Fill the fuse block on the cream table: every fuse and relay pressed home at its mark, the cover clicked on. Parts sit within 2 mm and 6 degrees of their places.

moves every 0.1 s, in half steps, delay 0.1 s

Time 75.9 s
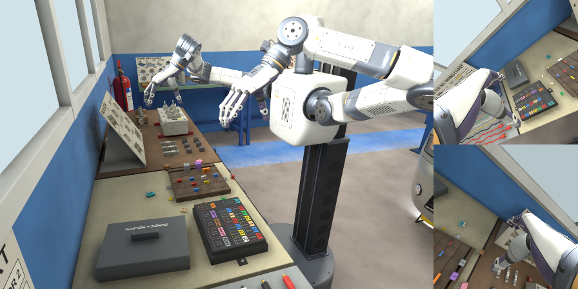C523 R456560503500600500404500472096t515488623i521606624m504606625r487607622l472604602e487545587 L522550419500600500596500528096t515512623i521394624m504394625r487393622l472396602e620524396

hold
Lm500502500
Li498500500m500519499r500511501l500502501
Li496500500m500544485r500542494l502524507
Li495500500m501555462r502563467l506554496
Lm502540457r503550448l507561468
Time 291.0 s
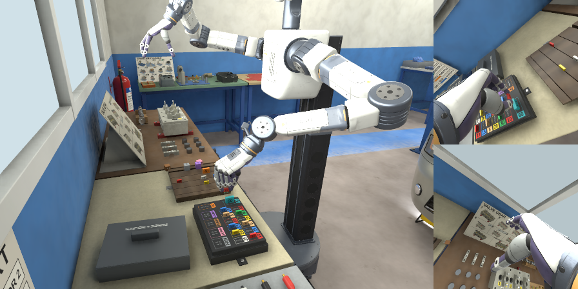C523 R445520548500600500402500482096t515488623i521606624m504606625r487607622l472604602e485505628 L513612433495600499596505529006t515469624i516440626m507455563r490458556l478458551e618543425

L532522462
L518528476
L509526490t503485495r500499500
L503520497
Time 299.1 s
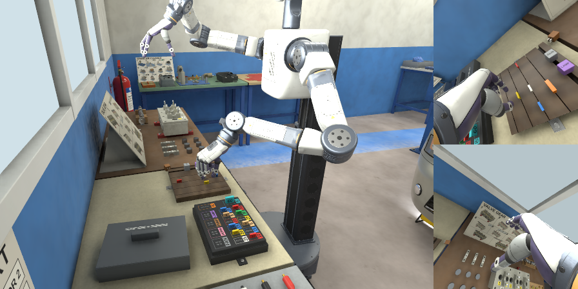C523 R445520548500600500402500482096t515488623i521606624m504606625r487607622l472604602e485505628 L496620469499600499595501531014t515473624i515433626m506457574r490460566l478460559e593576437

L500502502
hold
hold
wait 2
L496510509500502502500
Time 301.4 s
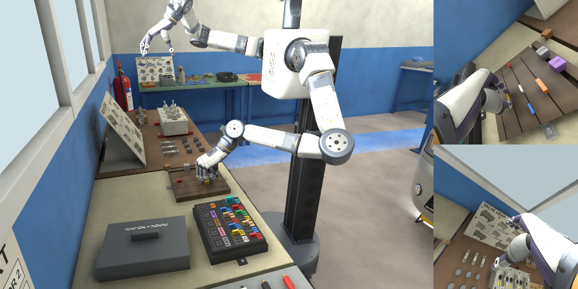C523 R445521548500600500402500482096t515488623i521606624m504606625r487607622l472604602e485505628 L494626472495600499596505528006t515469624i516440626m506456572r490460564l478460558e594580441

Li503517494m500500497r500500497l501499498
Lm500500497r500500497l500500498
Lm500500497r500500497l500500498
hold
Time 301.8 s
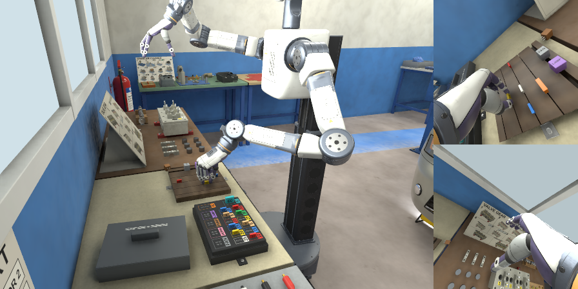C523 R445521548500600500402500482096t515488623i521606624m504606625r487607622l472604602e485505628 L494626472495600499596505528005t515468624i516440626m507456568r490460560l479460555e594580441

L500498500m500500497r500499497l500499498
L500486500
L500468500m500500497l500499498
L500450498m500500497r499499498l500499498
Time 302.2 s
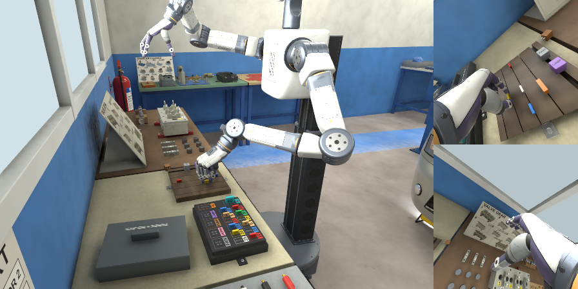C523 R445521548500600500402500482096t515488623i521606624m504606625r487607622l472604602e485505628 L494624472495600499596505528005t515468624i516440626m507456565r490459557l478459552e594579440

L504440491
L517440465
L530452437m500499499r500498499e534424444
L544472410
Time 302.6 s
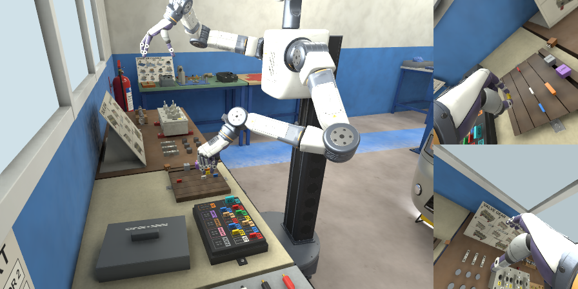C523 R445521548500600500402500482096t515488623i521606624m504606625r487607622l472604602e485505628 L497612465495600498596505528006t515468624i516440626m507456563r490458556l478458551e597570433

L551490397
L549498401e554368447
L540498417e541388465
L535498424e548444495
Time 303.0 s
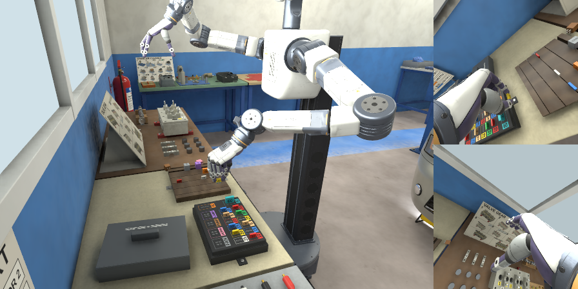C523 R445521548500600500402500482096t515488623i521606624m504606625r487607622l472604602e485505628 L507611446495600499596505528006t515468624i516440626m507455562r490457555l478458551e608545422

L539500417e566488518
L547502408500498500500e568496525
L547500408e560498525
L540500417e549510526
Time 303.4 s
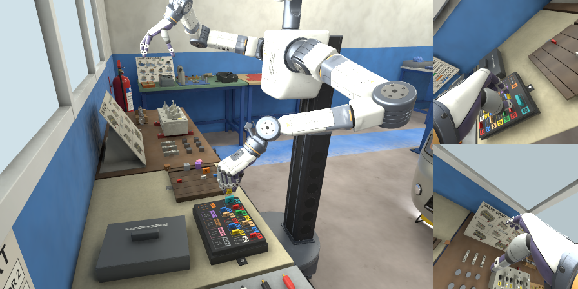C523 R445520548500600500402500482096t515488623i521606624m504606625r487607622l472604602e485505628 L515611428495600499596505528006t515468624i516440626m507455562r490457555l478458551e621543426

L534508428e540530530
L526516443e530540530
L520524462e517540525
L512530476
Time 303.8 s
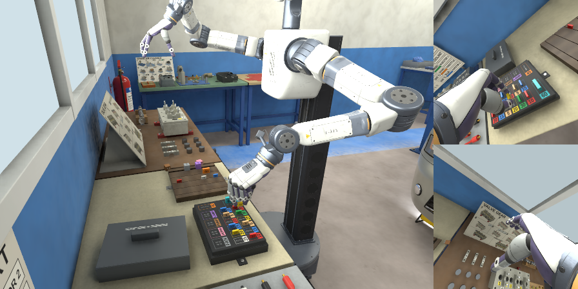C523 R445521548500600500402500482096t515488623i521606624m504606625r487607622l472604602e485505628 L521613416495600499596505528006t515468624i516440626m507455562r490457555l478458551e627550432

L505530489
L501522496
L500512500
L500506500
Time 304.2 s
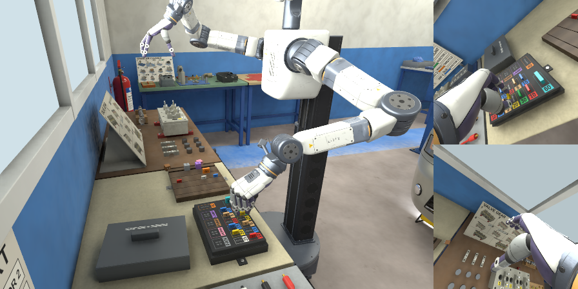C523 R445521548500600500402500482096t515488623i521606624m504606625r487607622l472604602e485505628 L522618414495600499596505528006t515468624i516440626m507455562r490457555l478458551e627551432

hold
Lt503484495
hold
hold
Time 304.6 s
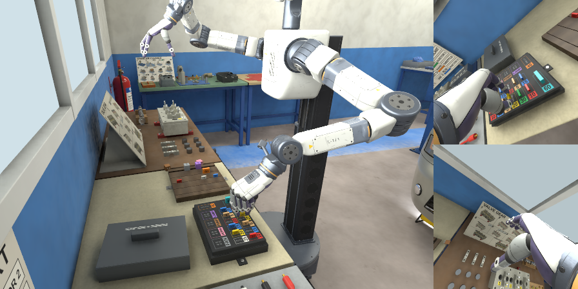C523 R445521548500600500402500482096t515488623i521606624m504606625r487607622l472604602e485505628 L522618414495600499596505528006t516468624i516440626m507455562r490457555l478458551e627551432

hold
L501504502500496502500
L501506502500492502500
L500508502500494502500
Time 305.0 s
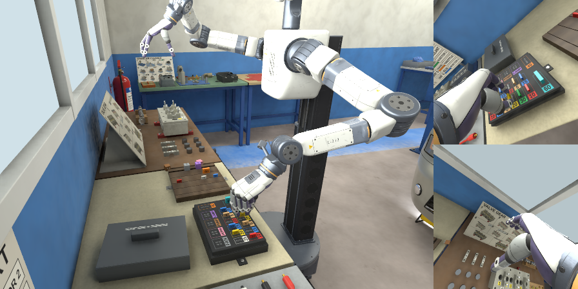C523 R445521548500600500402500482096t515488623i521606624m504606625r487607622l472604602e485505628 L522619415495600498595506531006t516468624i516440626m507455562r490457555l478458551e627553433

L500506500
hold
hold
L500502500
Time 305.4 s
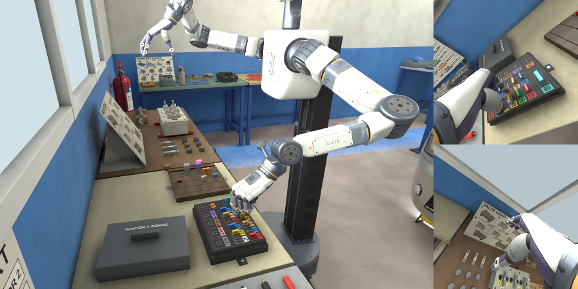C523 R445521548500600500402500482096t515488623i521606624m504606625r487607622l472604602e485505628 L522620415494600498595506532006t516468624i516440626m507455562r490457555l478458551e628554434

hold
hold
L502504500500500502500t503473490i505527488m500500501r500501501l500500501
L502506500t505460480i508538477
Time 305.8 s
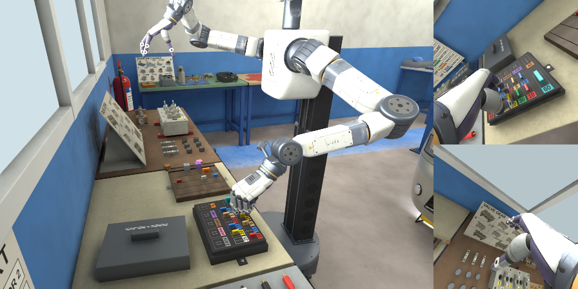C523 R445521548500600500402500482096t515488623i521606624m504606625r487607622l472604602e485505628 L522620415493600498595507532006t516468624i516440626m507455562r490457556l478458551e628554434

L500508500501500496500t506458478i509540475r500500501
L496508499502500490500t506458477r500499500l501500500
L497508497i509541475
L500508498500500498500l500500499
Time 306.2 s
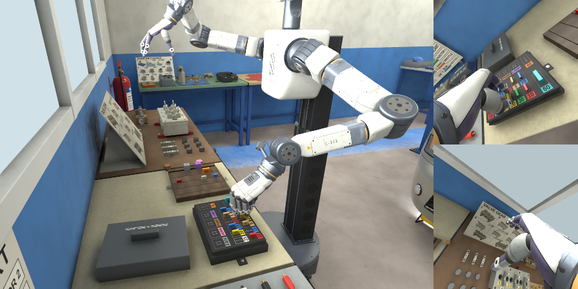C523 R445521548500600500402500482096t515488623i521606624m504606625r487607622l472604602e485505628 L522620415497600499595503532004t515467624i516440625m507455563r490457556l478458552e626553433

L508508502497500514500
L516508504493500527500
L514508501494500523500
L506508499499500506500t506462480i510544473m500500499r500500499
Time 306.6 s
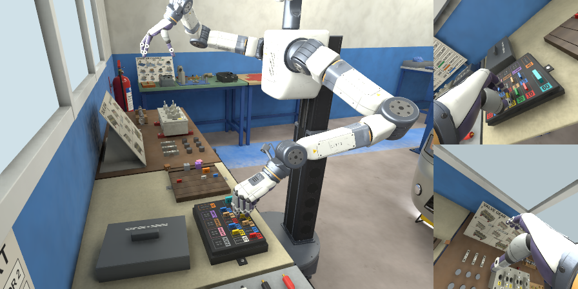C523 R445521548500600500402500482096t515488623i521606624m504606625r487607622l472604602e485505628 L523621415484599496594517531003t515464623i515438626m507455563r490457556l478458551e632557439

L495508497504500484500
L489508495509500471500
L491508496508500477500
L497510497502498492500
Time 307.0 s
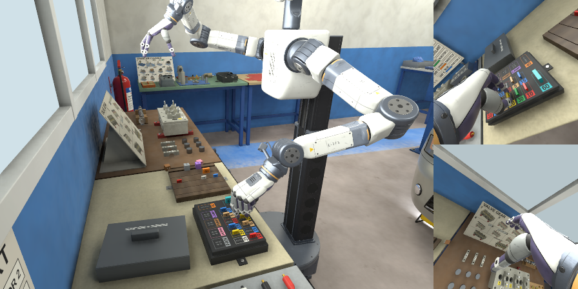C523 R445521548500600500402500482096t515488623i521606624m504606625r487607622l472604602e485505628 L522621415496600499595504531003t515465623i515438626m507455562r490457556l478458551e626554433

L508510500495498513500
L516510504492500527500
L514510501495500521500
L506510501499500506500
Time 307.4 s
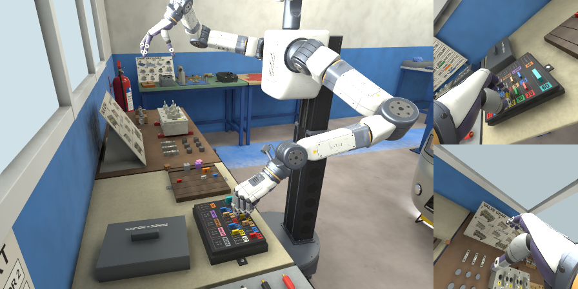C523 R445521548500600500402500482096t515488623i521606624m504606625r487607622l472604602e485505628 L523621415484599495594517531003t515464623i515437626m507455562r490457556l478458551e632558439

L497510497503500486500t506465481i510546471
L489510495508500473500
L491510494508500477500
L497510497502500492500
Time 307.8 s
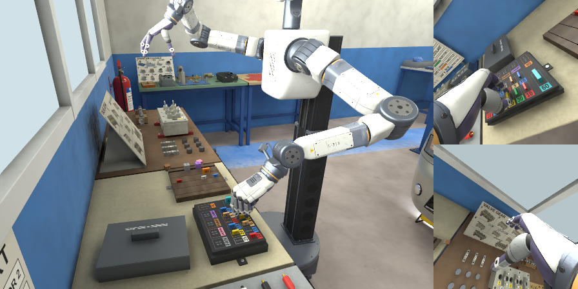C523 R445520549500600500402500482096t515488623i521606624m504606625r487607622l472604602e485505628 L522621415495600499595505531004t515465623i516439625m507455562r490457556l478458551e627554433

L508512502497500512500t506462480i509544473
L516512504494500525500
L514512501493498519500
L506512499499498506500
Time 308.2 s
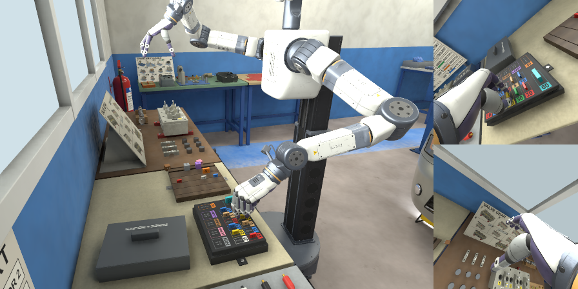C523 R445520548500600500402500482096t515488623i521606624m504606625r487607622l472604602e485505628 L523622415483599495593517531003t515464623i516437625m507455562r490457556l478458551e632558439

L497512497505500487500t506465481i510546472
L491512496508500475500
L491512496505500479500
hold
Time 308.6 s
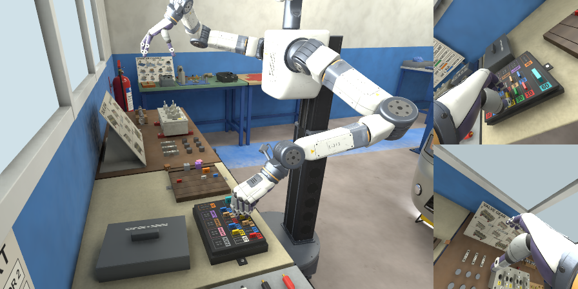C523 R445520548500600500402500482096t515488623i521606624m504606625r487607622l472604602e485505628 L522622415494600498595506531003t515465623i515438625m507455562r490457556l478458551e627555434

L504510499499500504500
L508508500497500514500
L504504499
L500502500500500500500
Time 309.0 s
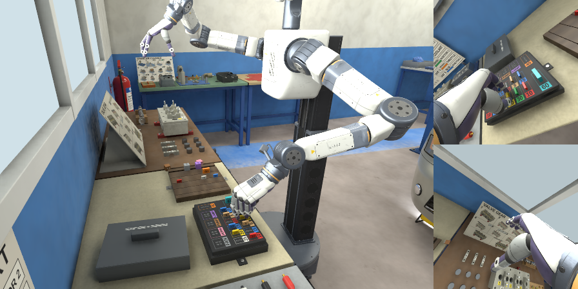C523 R445521548500600500402500482096t515488623i521606624m504606625r487607622l472604602e485505628 L523622415489599497594511531003t515464623i515437625m507455562r490457556l478458551e630557437

L498500500
hold
hold
hold
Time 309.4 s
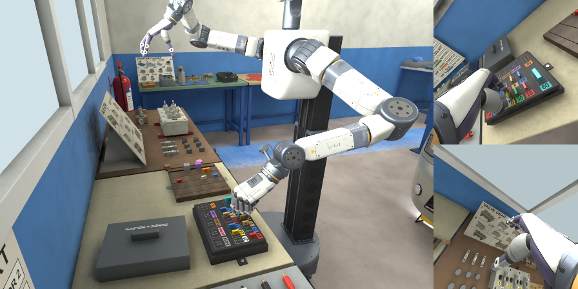C523 R445521548500600500402500482096t515488623i521606624m504606625r487607622l472604602e485505628 L522622415490600497594510531003t515464623i515437625m507455562r490457556l478458551e629556436

Lt503481493i505526490
Lt501500500i500501500
Lt500502500i500498500
Lt500503500i500496500
Lt500503500i500496500
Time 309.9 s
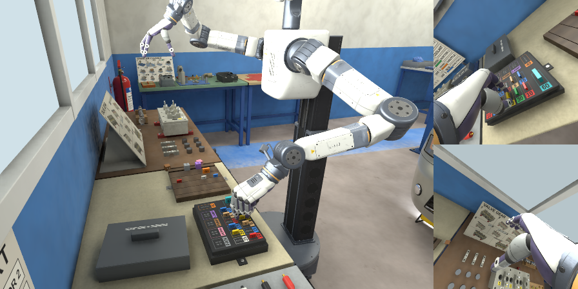C523 R445520548500600500402500482096t515488623i521606624m504606625r487607622l472604602e485505628 L522622415490600497594510531007t515467623i515435626m507455562r490457556l478458551e629556436

hold
Lt500503500i500501500
hold
L500492500
L500472502t501503500
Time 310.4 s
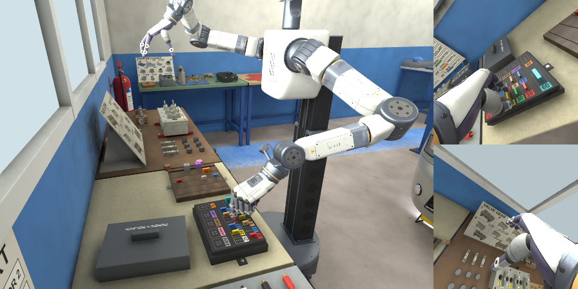C523 R445521548500600500402500482096t515488623i521606624m504606625r487607622l472604602e485505628 L522622415490600497594510531010t515469623i515434626m507455562r490457556l478458551e629556436

L496458516t501503500i500499500m500500501r500501501l500500501
L491456537500502498500m500501504r500502504l501501503
L483468564501502496500t500502501m500502507e492504498
L473482586501502496500m500501508r500502507l501502505
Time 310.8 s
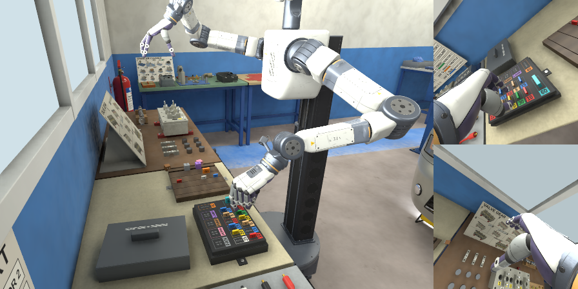C523 R445520548500600500402500482096t515488623i521606624m504606625r487607622l472604602e485505628 L521614420491600497595509531013t515472623i515433626m507456565r490458558l478459553e630556436

L469494602501502496500r500501505l500500503
L467498611503502497500m499499504r500500504l500500503
L466500615503502495500m499500502r500500502l500500502
L466500617m500500502r500500502
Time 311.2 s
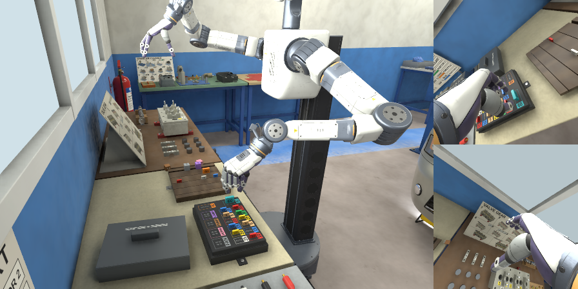C523 R445521548500600500402500482096t515488623i521606624m504606625r487607622l472604602e485505628 L515612441494600499595506530014t515473624i515433626m506456572r490459564l478460557e623564437

L467500611501502496500m500500502l500500501
L469500604501502496500l500500501
L471504596501502496500
L476510585501502496500l501501501
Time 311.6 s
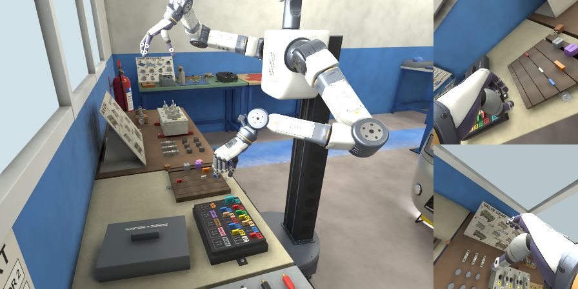C523 R445521548500600500402500482096t515488623i521606624m504606625r487607622l472604602e485505628 L509612464497600499596504529014t515473624i515433626m506457574r490460566l478460558e610577442

L480518573501502496500l501501501
L483524562
L487526546502500499500
L490526535
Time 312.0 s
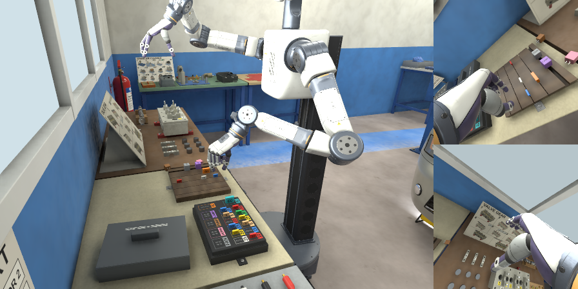C523 R445521548500600500402500482096t515488623i521606624m504606625r487607622l472604602e485505628 L505616478499600499596501528014t515473624i515433626m506457574r490460566l479461559e602586450

L492520523500500498500
L497512514
hold
hold
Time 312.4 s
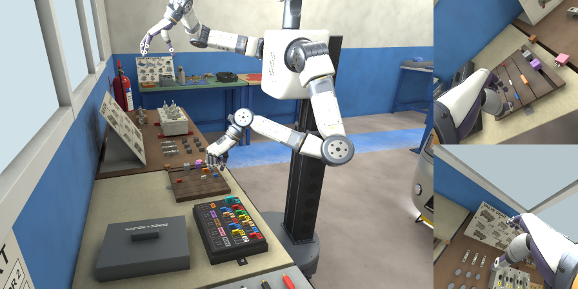C523 R445521548500600500402500482096t515488623i521606624m504606625r487607622l472604602e485505628 L504620482500600500596500528014t515473624i515433626m506457574r490460566l479461559e601589453

hold
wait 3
L498512510499500504500
L494522517498500508500
L496526516498500508500
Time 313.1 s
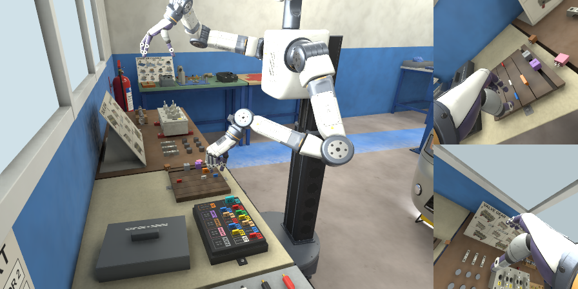C523 R445521548500600500402500482096t515488623i521606624m504606625r487607622l472604602e485505628 L504621483498600499596502528014t515473624i515433626m506457574r490460566l479461559e602590454

L498524510499500506500
L499520504
L500516502e502498499
L500508500
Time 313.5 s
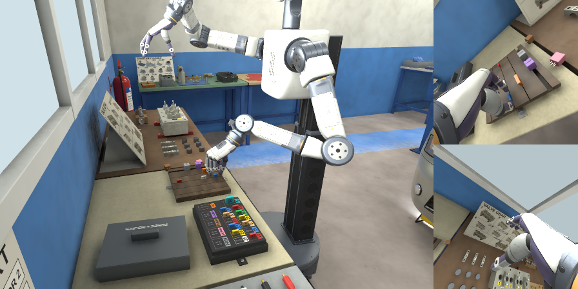C523 R445521548500600500402500482096t515488623i521606624m504606625r487607622l472604602e485505628 L503626485495600499596505528014t515473624i515433626m506457574r490460566l479461559e603591456

hold
hold
Lt500496500i500506499
hold
Li500506500
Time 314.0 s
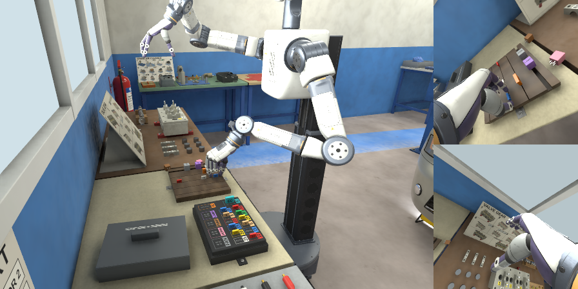C523 R445521548500600500402500482096t515488623i521606624m504606625r487607622l472604602e485505628 L503626485495600499596505528010t515471624i515436625m506457574r490460566l479461559e603590456

Lt500497500i501504500
Lt500498500i500502500
Lt500492498i501507497m500500498r500500499l500500499
L500502500t501487496i502512495m500500497r500500497l500500497
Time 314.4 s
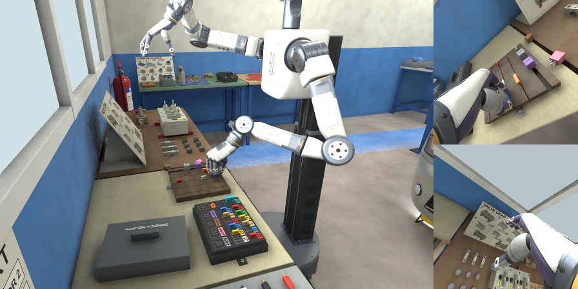C523 R445521548500600500402500482096t515488623i521606624m504606625r487607622l472604602e485505628 L503626485495600499596505528007t515470624i516439626m506457574r490460566l479461559e603590456

Lt501485495i502513495m500500497l501500497
Lt501485495i502514495m500500497r500500497
Lm500500497r500500497l501499498
Lm500500497l500500498
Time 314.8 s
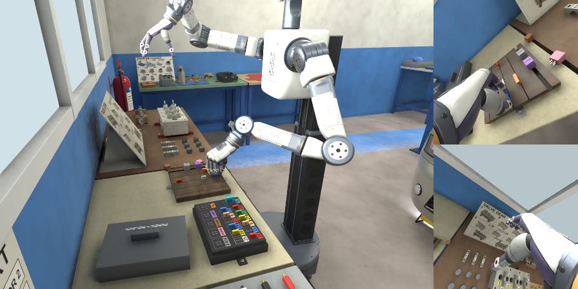C523 R445521548500600500402500482096t515488623i521606624m504606625r487607622l472604602e485505628 L503627485495600499596505528005t515468624i516440625m506456569r490460561l479460555e603590456

Lm500500497r500500497l500500498
Lm500500497r500500497l500500498
L500498500
L500486500t502486496m500500497r500499498l500499498
L500470500
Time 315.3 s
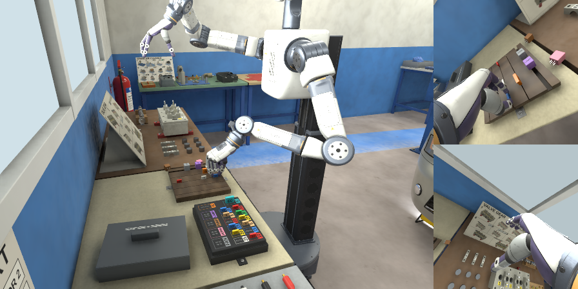C523 R445521548500600500402500482096t515488623i521606624m504606625r487607622l472604602e485505628 L503626485495600499596505528005t515468624i516440625m506456566r491460558l479460553e603590455

L501452496
L502440490m500499498r499499499l500499499
L508440467
L517448438
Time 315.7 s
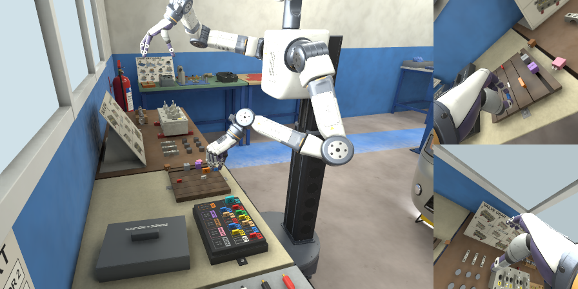C523 R445521548500600500402500482096t515488623i521606624m504606625r487607622l472604602e485505628 L503616484495600499596506528006t516468624i516440625m507455563r490459557l479459552e601588452

L526470410i502513496r500499499
L530490392
L532498382
L532500382
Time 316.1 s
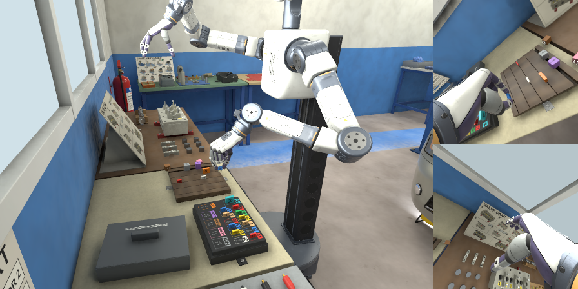C523 R445521548500600500402500482096t515488623i521606624m504606625r487607622l472604602e485505628 L509611464495600499596505528006t516468624i516439625m507455563r490458556l478459551e613573439

L532500382
L532500382
L532500382
L532500384
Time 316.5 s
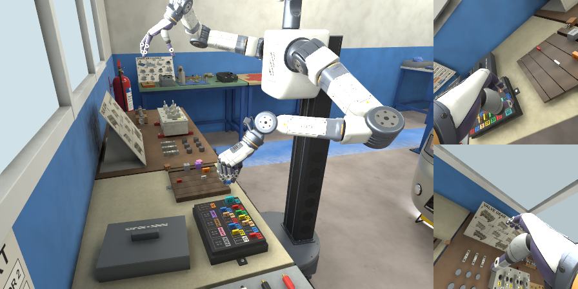C523 R445521548500600500402500482096t515488623i521606624m504606625r487607622l472604602e485505628 L515611440495600499596505528006t516468624i516439625m507455563r490458556l478459551e624558434

L531500390
L529500398
L526500410
L524502417e509502506
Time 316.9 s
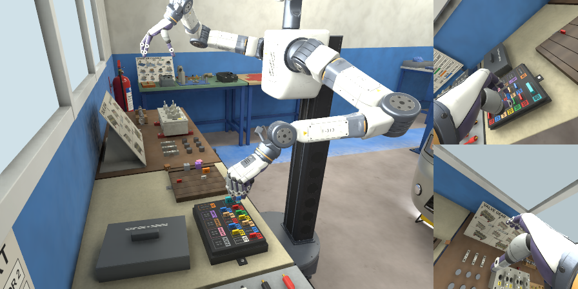C523 R445521548500600500402500482096t515488623i521606624m504606625r487607622l472604602e485505628 L521611418495600499596505528006t516468624i516439625m507455563r490458556l478459551e628550432

L521508431e504512507
L516514440e500506502
L512524460e495498497
L508530475e495500497
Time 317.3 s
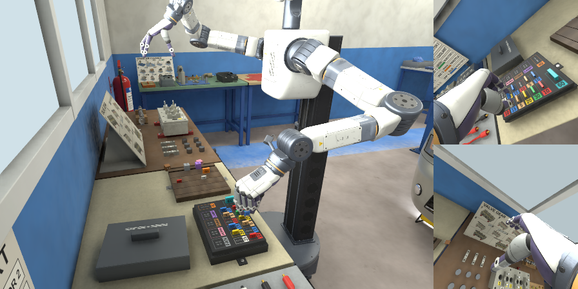C523 R445520548500600500402500482096t515488623i521606624m504606625r487607622l472604602e485505628 L525613404495600499596505528006t516468624i516439625m507455563r490458556l478459551e628551433

L505528489
L501520496
L498512500
L500506502
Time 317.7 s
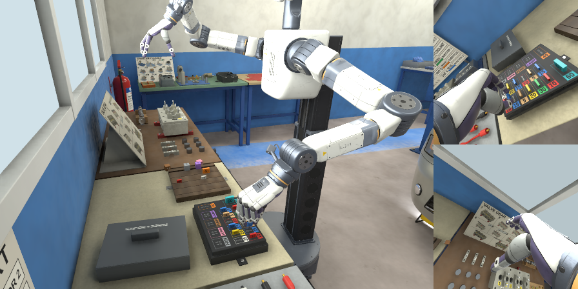C523 R445521548500600500402500482096t515488623i521606624m504606625r487607622l472604602e485505628 L526618402495600499596505528006t516468624i516439625m507455563r490458556l478459551e627552433

hold
hold
L500500500
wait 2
L500506500
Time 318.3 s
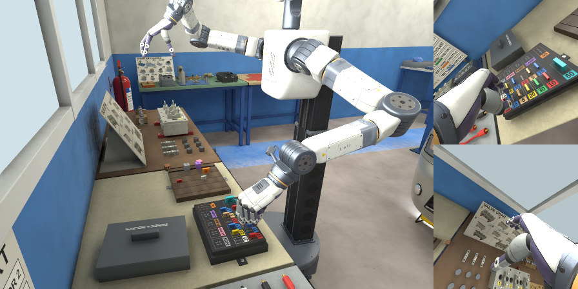C523 R445521548500600500402500482096t515488623i521606624m504606625r487607622l472604602e485505628 L526618402495600499596505528006t516468624i516439625m507455563r490458556l478459551e627552433

L500510500498500500500
L500510500
L500508500
hold
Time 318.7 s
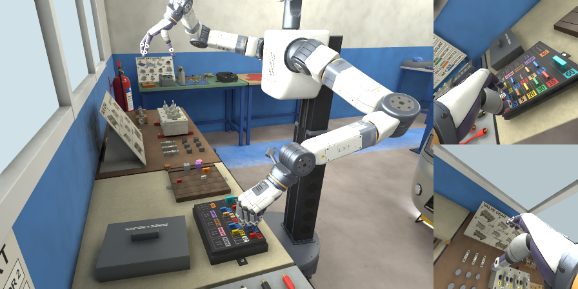C523 R445521548500600500402500482096t515488623i521606624m504606625r487607622l472604602e485505628 L525620402495600498596505528006t516468624i516439625m507455563r490458556l478459551e627553433

hold
hold
L502504500500500502500t503476491i505524490m500500501
L502506500t505463481i508536479r500500501
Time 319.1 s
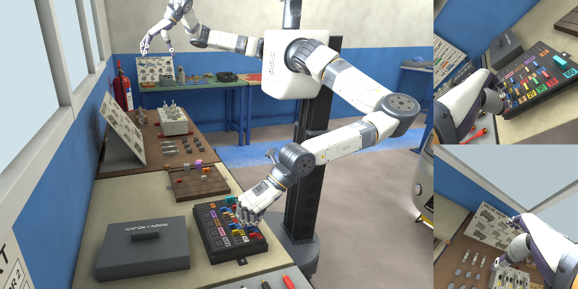C523 R445521548500600500402500482096t515488623i521606624m504606625r487607622l472604602e485505628 L525620402495600498596506528005t516468624i515440625m507455563r490458556l478459551e627553433

L500508500500500498500t505461479i508538477r500499500
L498508500502500492500t505461479i509539477
L499508498502500492500
L500508498500500498500i509539476m500500499
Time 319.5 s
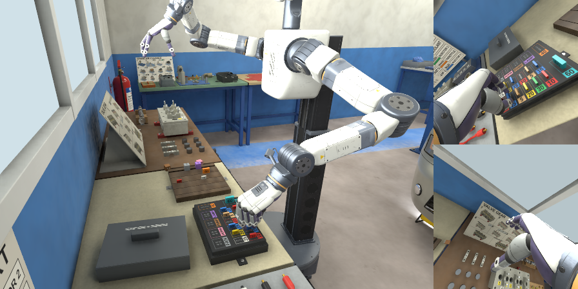C523 R445520548500600500402500482096t515488623i521606624m504606625r487607622l472604602e485505628 L525621402498600498596503528004t516466623i516439625m507455563r490457556l478459551e626552432

L508510502497500514500
L516510504494500525500
L514510503495500521500
L508510500499500506500
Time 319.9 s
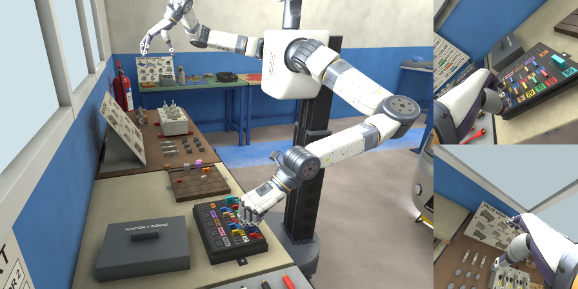C523 R445521548500600500402500482096t515488623i521606624m504606625r487607622l472604602e485505628 L526621402485599495595516527003t516465623i515438625m507455562r490457556l478459551e631556437

L496510499503500486500t505464481i509541475
L489510495509500471500
L491510496508498477500
hold
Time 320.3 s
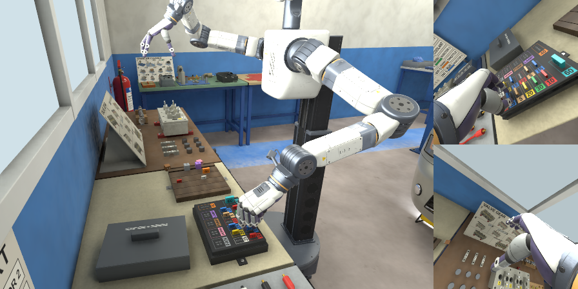C523 R445520549500600500402500482096t515488623i521606624m504606625r487607622l472604602e485505628 L526621402497600499596503528004t516466623i516439625m507455562r490457556l478459551e626553432

L508510502497500512500
L516512504492500527500
L514512501492500523500
L508512500499500506500
